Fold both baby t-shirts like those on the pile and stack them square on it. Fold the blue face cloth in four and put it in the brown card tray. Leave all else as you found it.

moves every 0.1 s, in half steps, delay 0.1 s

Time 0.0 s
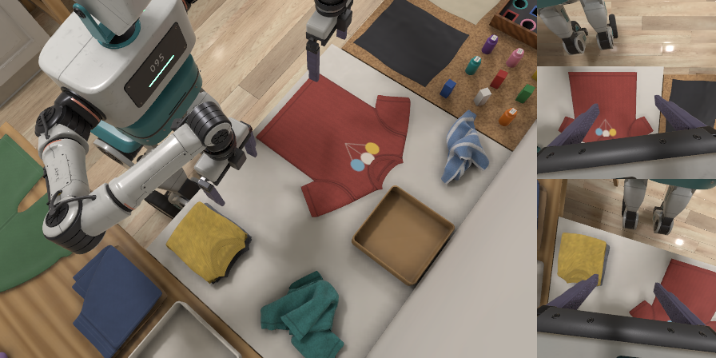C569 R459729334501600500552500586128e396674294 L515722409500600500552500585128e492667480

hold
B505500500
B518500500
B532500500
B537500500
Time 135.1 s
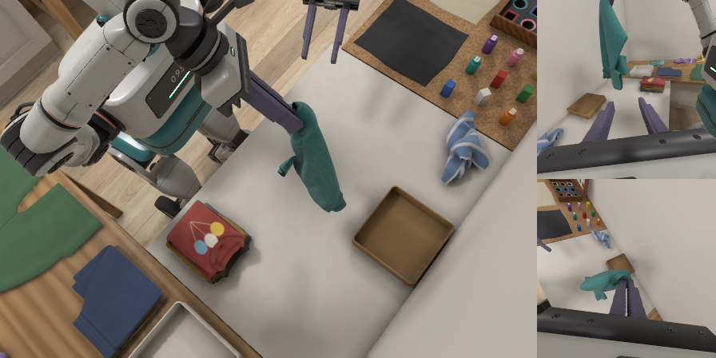C569 R497646324559579482512469406005e399636317 L509703394477534409403500524056e484701516

R500500500516524495500
R501500502518524496500
R503500501518524496500
R502502499517524497500
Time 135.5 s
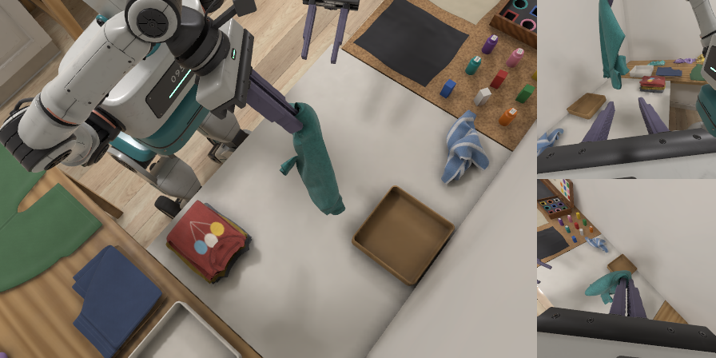C569 R497646324559579482494482402005e399636318 L508703394477534409403500524056e484701516

R501502502517524497500
R501500502517524494500
R502500499517524494500
R500500500517524497500
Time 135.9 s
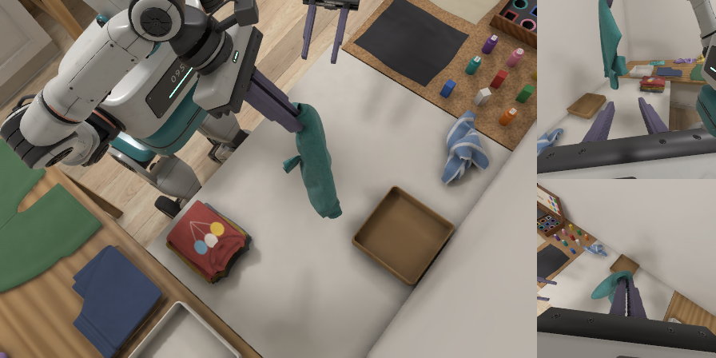C569 R497646325558579482475496403005e399635319 L509703394477534409403500524056e484701516

R501500502517524497500
R501500502518524496500
R502500499518524496500
R502500499517524497500
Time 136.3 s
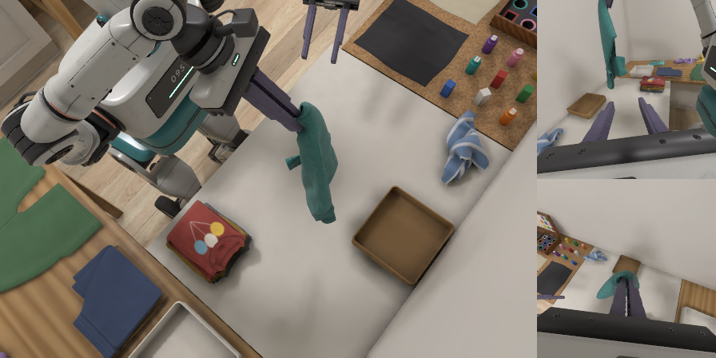C569 R498647325557580482458509410005e400635320 L509703394477534409403500524056e484701516

R501502502516524495500
R501502502517526494500
R500500500518524496500
R501500502517524497500
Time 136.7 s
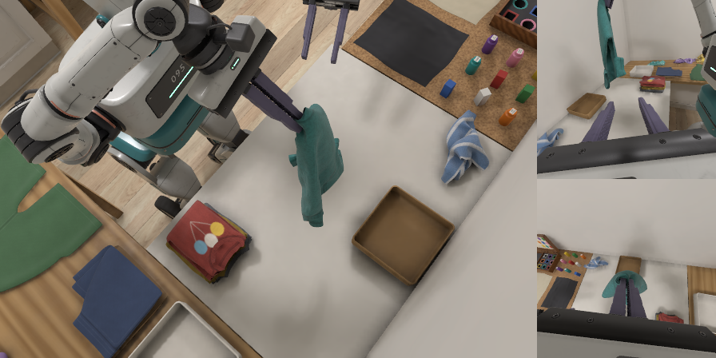C569 R498647325557580482445520419004e400635321 L509703394477534409403500524056e484701516

R503500501517524497500
R502500499517524494500
R500500500517524494500e495494508
R501500502517524497500
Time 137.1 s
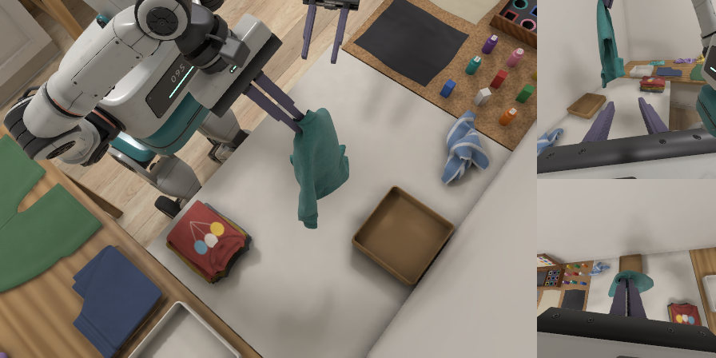C569 R498647325556581482432532434004e400635322 L509703394477534409403500524056e484701516

R501500502517524497500
R503502501517524497500
R502500499517524494500
R500500500516522495500
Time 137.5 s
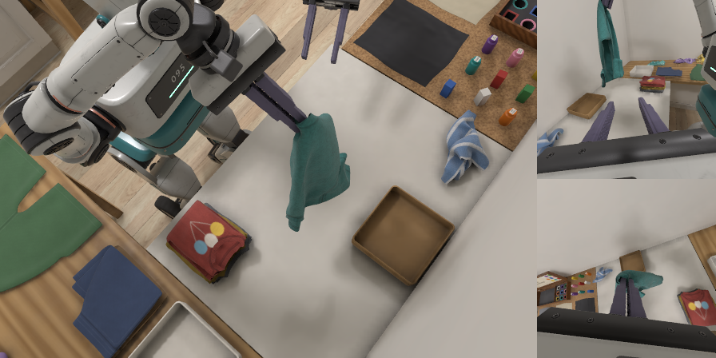C569 R498647325555582483422543455004e400634324 L509703394477535409403500524056e484701516

R500500500511514498500
hold
hold
hold
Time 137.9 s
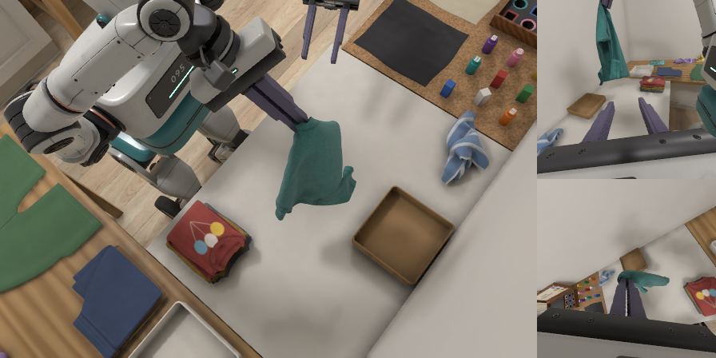C569 R499647325555582484419548467004e401634324 L509703394477534409403500524056e484701516

hold
hold
hold
hold
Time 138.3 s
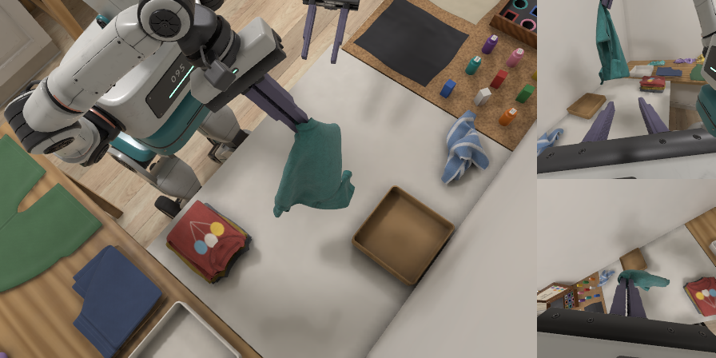C569 R499647325555582483419548467004e401634324 L508703394477534409403500524056e484701516

hold
hold
hold
hold
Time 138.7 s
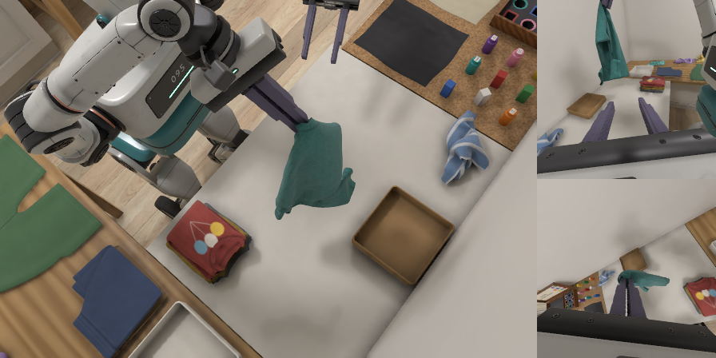C569 R499647325555582483419548467004e401634324 L508703394477534409403500524056e484701516

hold
hold
hold
hold
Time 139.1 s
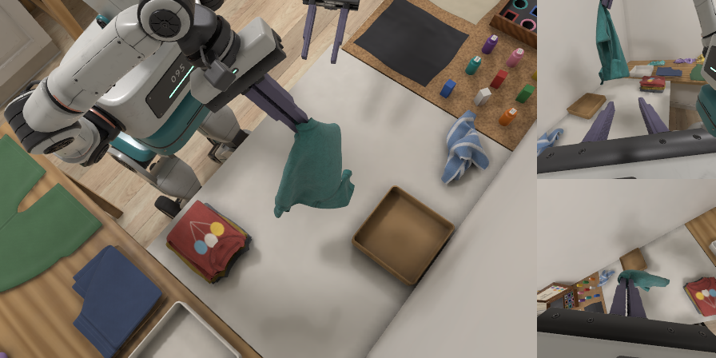C569 R499647325555582483419548467004e401634324 L508703394477534409403500524056e484701516

hold
hold
hold
hold
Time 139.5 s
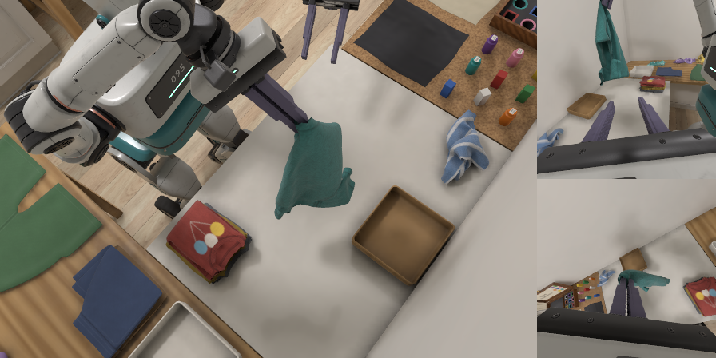C569 R499647325555582483419548467004e401634324 L508703394477534409403500524056e484701516

hold
hold
hold
hold
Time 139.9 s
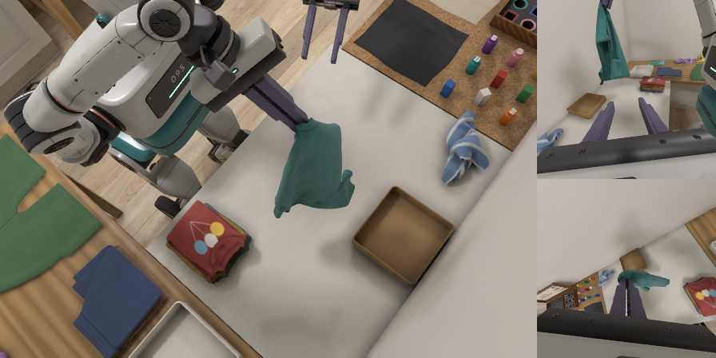C569 R499647325555582483419548467004e401634324 L508703394477534409403500524056e484701516

hold
hold
hold
R483510522502494503500 L506502506504502500500
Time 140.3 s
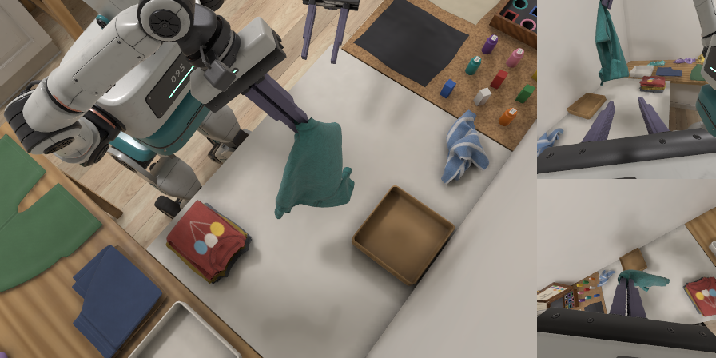C569 R499647325555582483419548467004e401634324 L508703394477534409403500524056e484701516

R466520544504488510500 L514504510510504496500
R459524551503484512500 L515504512513504494500
R461526550504484514500 L516504511513502494500
R463528546504484514500 L516504511513502494500
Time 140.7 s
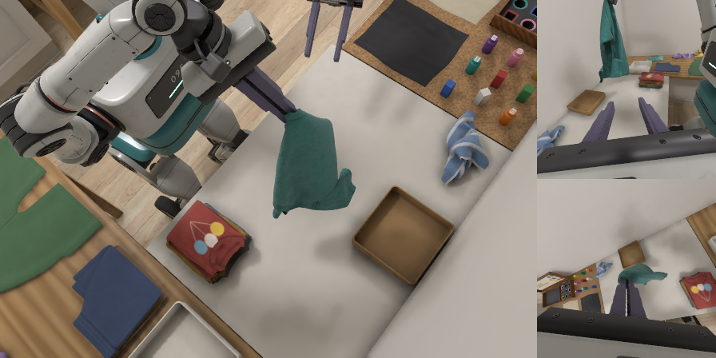C569 R493651333551585489419544461004e397633323 L511704396476540412404501527056e486701514

R465530545504484514500 L515504512513504494500
R465530545504484514500 L514506510513504494500
R466530544504484514500 L515504509513504494500
R468532543503484512500e492500495 L515504509513504494500
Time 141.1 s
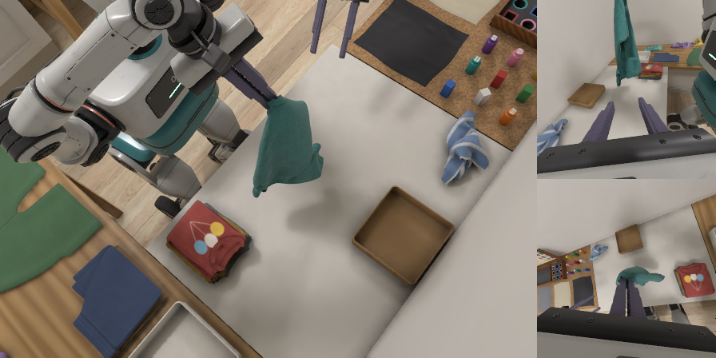C569 R485657343543590497420537453004e395633321 L514705399476550417404502529056e490700511

R470536542505484511500e492500495 L515506509513504494500
R468536543505484511500 L515504512511504495500
R468536543506484510500 L516504511510504494500
R467538546506486510500 L517506513510504494500e508490490
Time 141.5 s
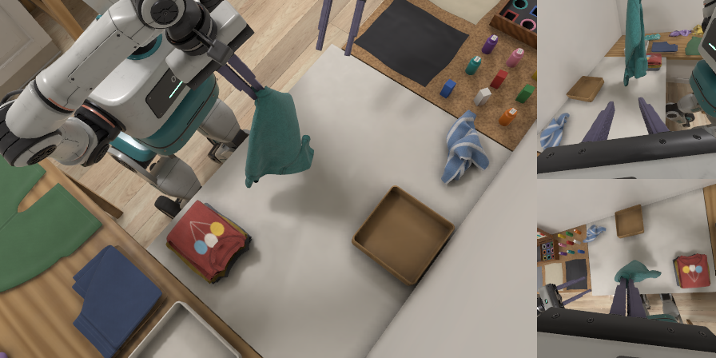C569 R478665352535593504423531444004e393634319 L517706401475558423405503532056e493699508

R466542544506486510500e505510481 L517506513510504494500
R470542542506484510500e515516474 L517504513510504494500
R474544535505486509500e515514479 L515506509510504494500
R481544526504486510500 L513506506510504494500
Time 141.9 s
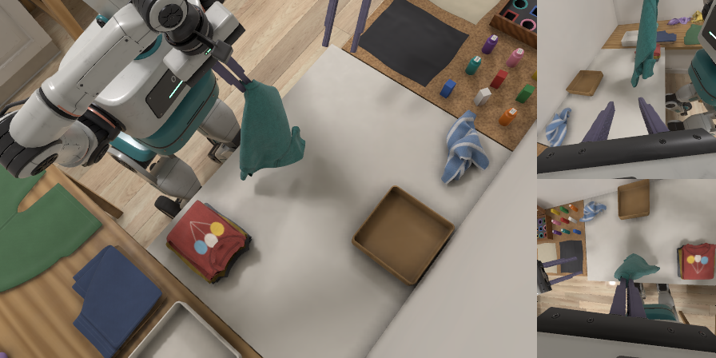C569 R471674362528595512428529437004e394636315 L521707404476565428407505536056e496697505

R487544517505486509500 L511508503510504494500
R500544504504490507500 L508510497507504493500
R513544490500496504500 L509510495506504494500
R522544482497500502500 L509510495506506494500
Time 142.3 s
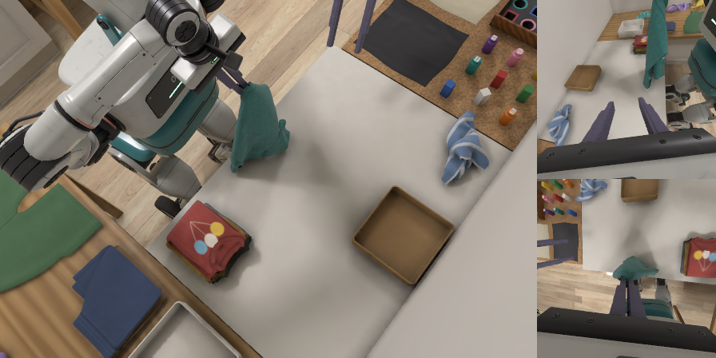C569 R468684366521596517432526431004e397639311 L524709404477571434408507539056e498696502

R527546479 L511512491505506492496
R529548475494500499500 L512514488506504491500
R531548474492500498500 L512514488506504491494
R534550472492502498500 L513512487506504491500
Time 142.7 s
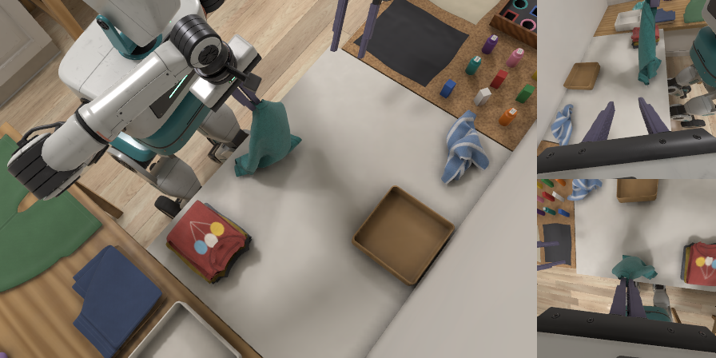C569 R474694361520597514432524431004e400642308 L526711403478575438410510543051e501695498

R538554470492502498500 L516514483506504491496
R538556467492500498500 L516514481506504491500
R541554468492500498500e525510503 L516514481506504491500
R543554466490502499500 L516514481506504491500
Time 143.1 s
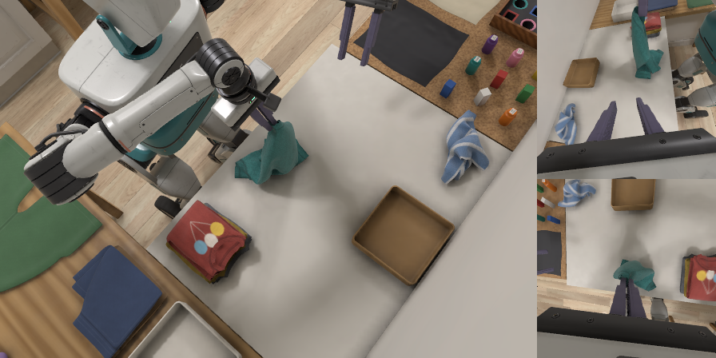C569 R481704356521597509432521430004e406645307 L529714400481579442412513546046e504694494

R542554465490502499500 L515514479506504491494
R540556466492502498500 L515514479508504490500
R539554469492500498500 L513512480508502490500
R538554470491500496500 L511512484506502491500
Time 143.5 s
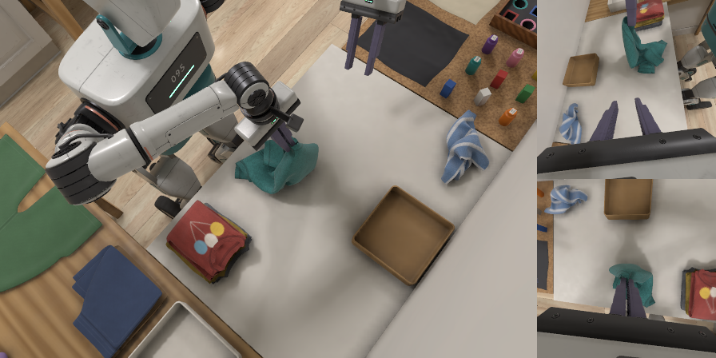C569 R491718347521598502431517430004e412648308 L533718395485584447415517551040e507693488

R538552470491500496500 L509512485505502492500
R538552470492500498500 L508512483506502494500
R537552468490500499500 L507512481506504494500
R538552470490500499500 L507512481506504494500
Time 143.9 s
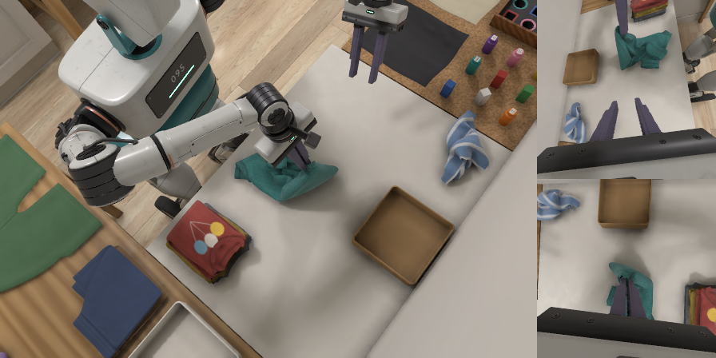C569 R499730340523597496431513429004e419653309 L535720391489587452417519553040e509692484

R536552471490500499500 L506512482507502493500
R536552471492500498500 L503510482507502493500
R536552471492500498500 L503510482506502494500
R536552471490500499500 L503510482506502494500
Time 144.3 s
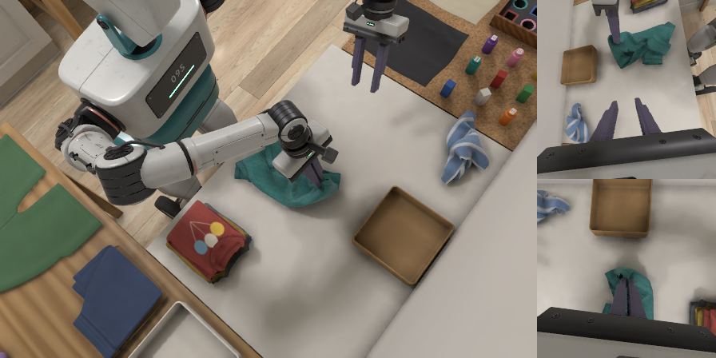C569 R508742334523597489431508428004e426659310 L536723387492590457420520556040e511691479

R536552471490502499500 L503512482506502494500
R536552471492502498500 L502510480506502491500e503486482
R533548473492500498500 L500510481505502492500
R518528484 L498504489502502496500
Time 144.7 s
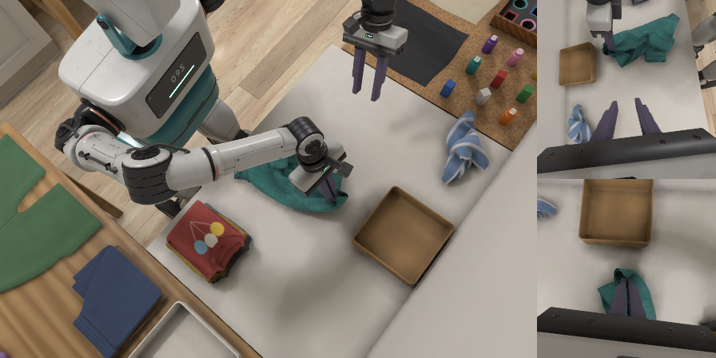C569 R516753327523596483430504428004e433666313 L537725383496592461421521558040e512689474

R507508496
hold
hold
hold
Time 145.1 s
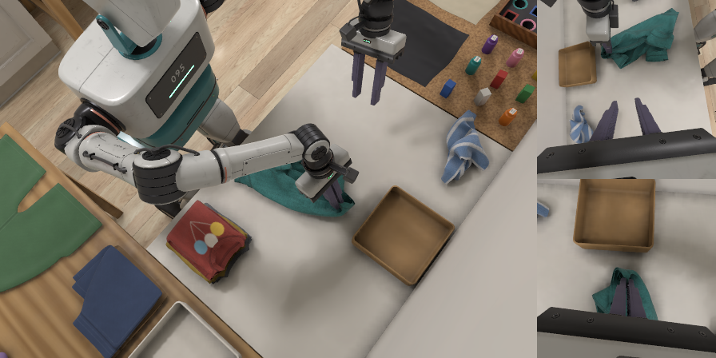C569 R518757325524595481430503428004e436669314 L536726381497593462422522559040e512688473

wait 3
R500498500500500500516
R500494500
R495478503
R491460505e487472506
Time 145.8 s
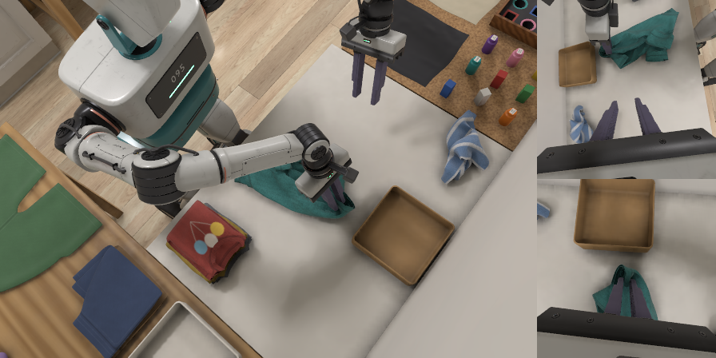C569 R518756325524595481430503428020e435669313 L536726381497593462422522559040e512688473

R488446507 L500500500
R485442509498498501503
R484452505498486501500
R485466502497472499503
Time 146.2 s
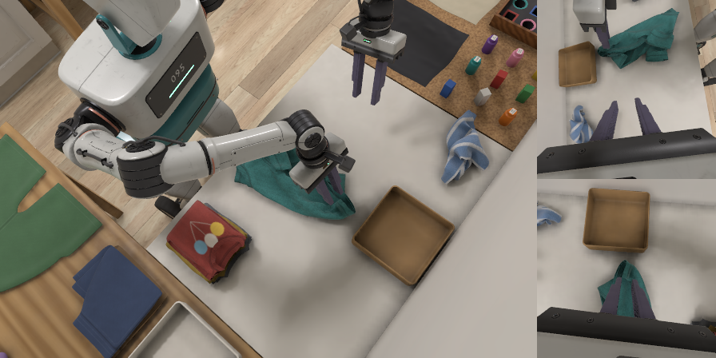C569 R515744327524595481432502427023e432662314 L536726381497593462422522559040e512688473

R484472501499468498500
R483472499500468500504
R481476495498468501500
R477478493498468501503
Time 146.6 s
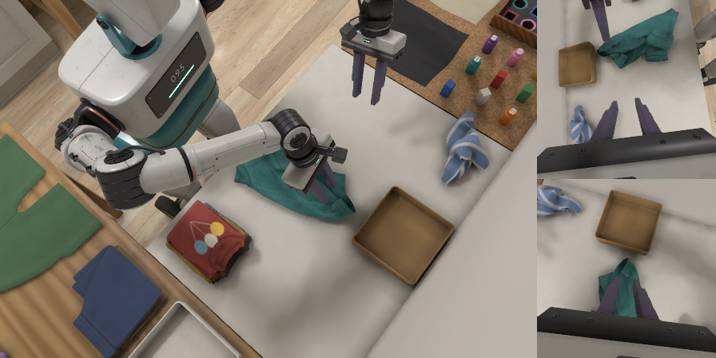C569 R512738327529595486451502413030e425659309 L536726381497592462422522559040e512688473

R475480490500468500500
R475482487500466500503
R474486485498466501500
R473488486497468499504
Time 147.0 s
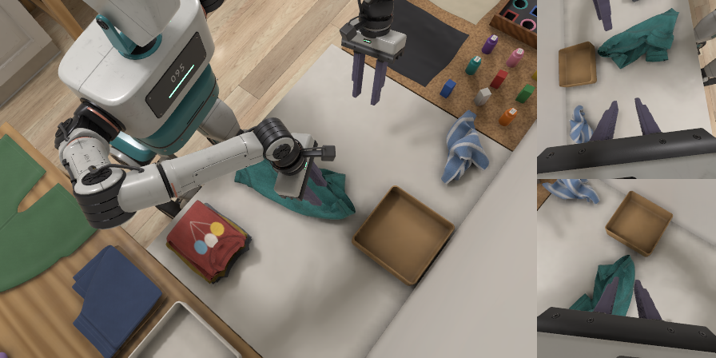C569 R507734325532595492472501404036e417659301 L536726381497592462422522559040e512688473

R471492483497468499500
R472496482498470501500
R484498489501482502500
hold
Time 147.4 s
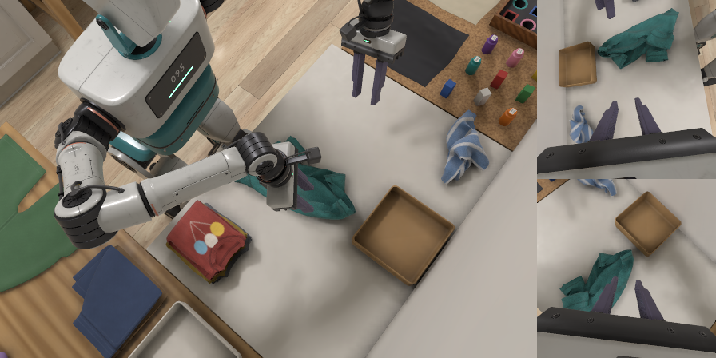C569 R500732321533594499498499400040e409661294 L536726381497592462422522559040e512688473

R500500500500500500500
hold
R498500501500498500500 L498500501502502499500
R491500508496486500500 L494500501503510498500
R481502514493474500500 L485502502504518495500
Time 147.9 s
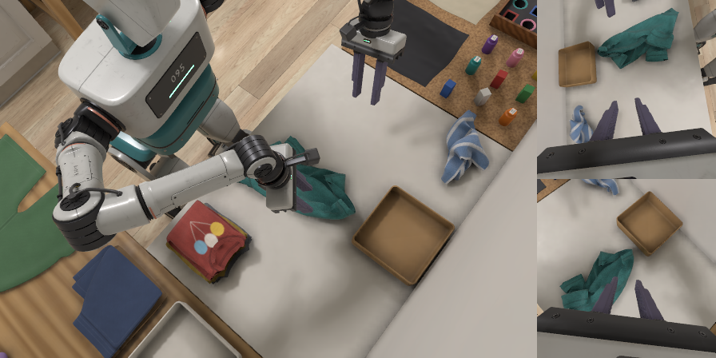C569 R500732321533594499499500400040e409661293 L536726381497593462422522559040e512688473

R477500516490468499500e485496495 L483502503503520493500
R478500518490466499500e486496497 L482502504503520493500
R479502520491466501500 L483502506503522493500
R478502518491466501497 L482502504503522493500
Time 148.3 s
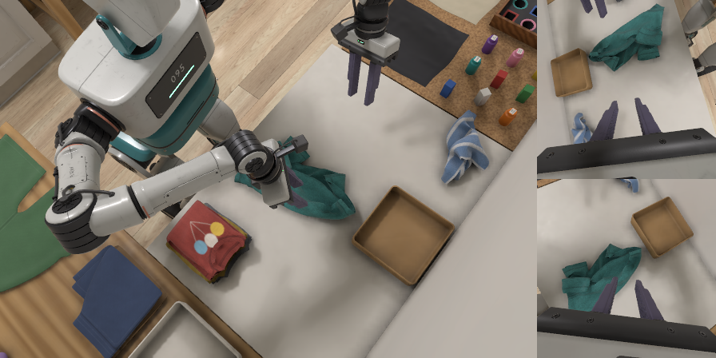C569 R495732324533594500522493403040e406661291 L533726382496594465433523570040e513688472

R477502516491468501500 L483502503503522493500
R478504518491468501500 L483502503503522493500
R478504518493466500500 L480504503503522493500
R478504518493466500500 L482504504503522493500
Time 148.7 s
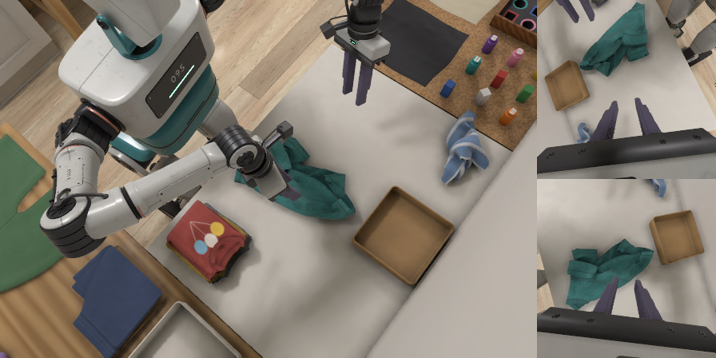C569 R491733328533594502546486412037e404662290 L529727383496595468447525581040e513688472

R477504516491468501500 L482504504503520493500
R478504518491468501500 L482504504503520493500
R480504517491466501500 L480504505503522493500
R479504515491466501500e494498499 L480502505504522495500
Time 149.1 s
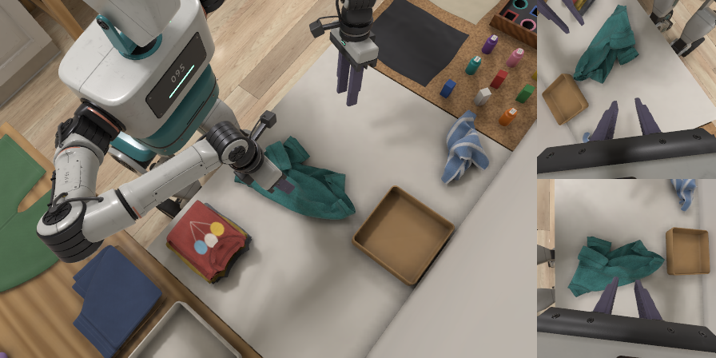C569 R486734332532595504566481428037e402663288 L525728384496596471463525589040e513688472

R478504518491468501500 L482504504504522495500
R478504518492468498500 L480504503503522493500
R478506518491468496500 L482504504500524493500
R479506520491470494500 L480504505499526494500
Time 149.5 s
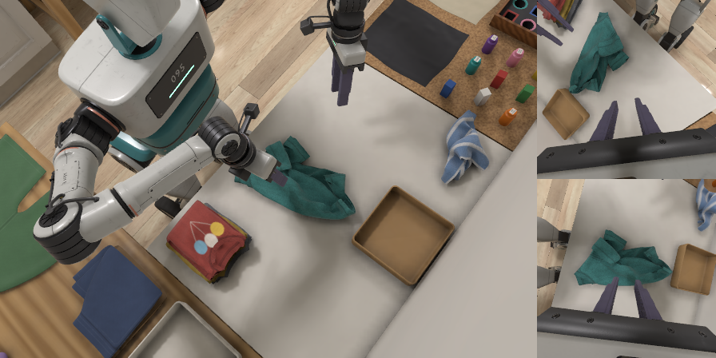C569 R481734336531595505582476449037e400663287 L521728385496597474480524595040e513688472

R482506520493470493500 L480504505500528496500
R482506520493470493500 L479504504500528496500
R482508520492470491500 L479506504499528494500
R483508522492470491500 L480506505499528494500
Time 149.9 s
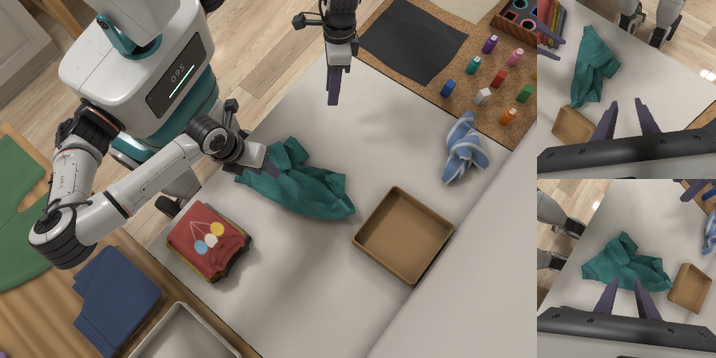C569 R477736340534594507590469468037e398665286 L517729386495597475498525597040e513689473

R484510524493470493500 L479506504500528496500
R484510524493470493500e493502497 L479508504500528496500e497500507
R484510524492470491500e494502499 L480508505497528495500
R485510526492470491500e496504498 L478506506497528495500
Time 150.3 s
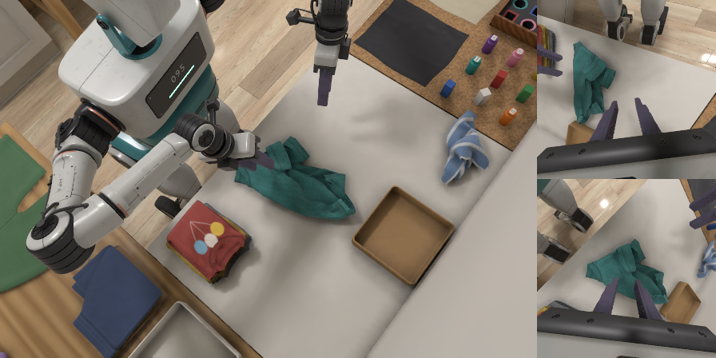C569 R473738346539591510592461495037e396666284 L511731387494597475523526594040e512690475

R486512527493470493500e500506496 L477506505500528496500
R488512526493470493500e500504496 L479508504500528496500
R485512526492470491500 L479508504499530494500
R487512525492472491500 L480508505499526494500
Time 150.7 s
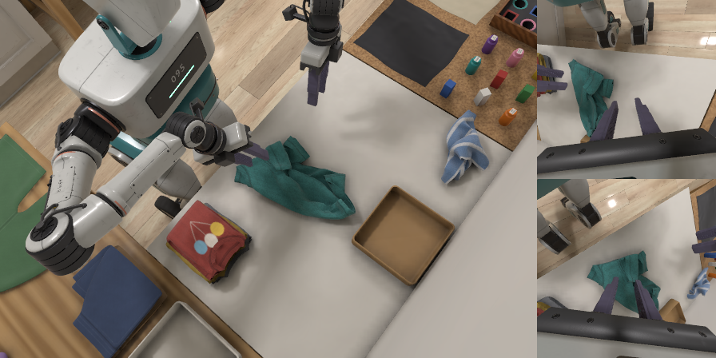C569 R470740351542589514588456518037e396667284 L507732388492597475544526586040e512691476

R492508514495482496500 L488504503501516497500
hold
R500500500 L500500500500500500500
hold
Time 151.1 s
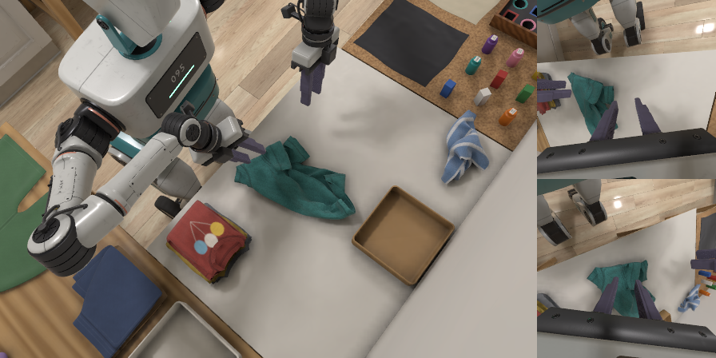C569 R468742355544588516582453532037e396668283 L504733388491597476555525580040e512692476

hold
R518518515504498491500
R533536531507498481500
R531540530508496479500
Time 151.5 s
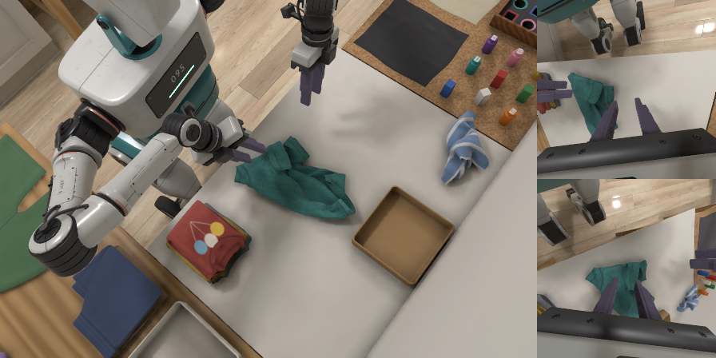C569 R469742355545588517582452532037e397669283 L504733389492597476555525580040e512692476

R521534522509496480500
R512530512506498487500
R506526506
R504520502
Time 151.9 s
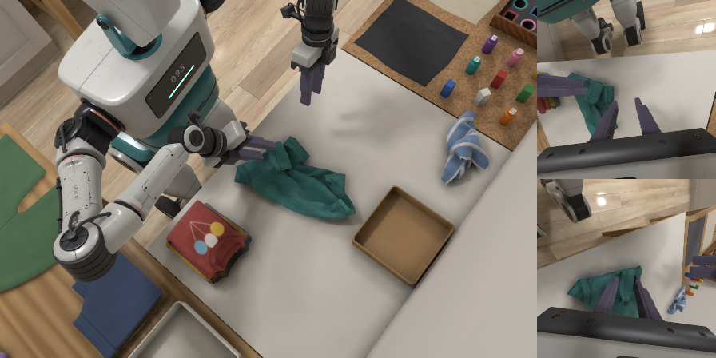C569 R475751361557579523573439530037e403676282 L504733389492597476555525580040e512692476

R503516501
R506510501
R508504502
R512500504
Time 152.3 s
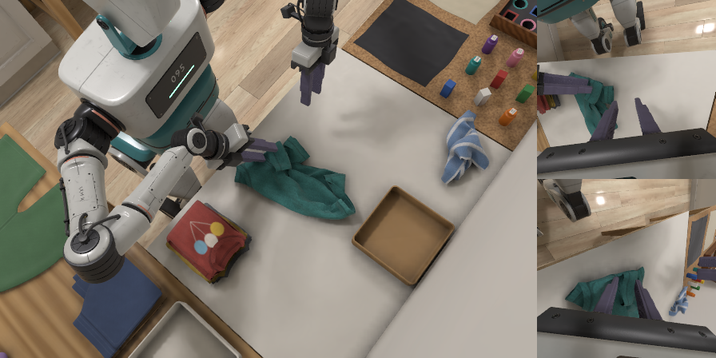C569 R476755361557579523573438530037e405679282 L504733389492597476555525580040e512692476

R517500508
R520500509e518492510
R521500508
R513500506
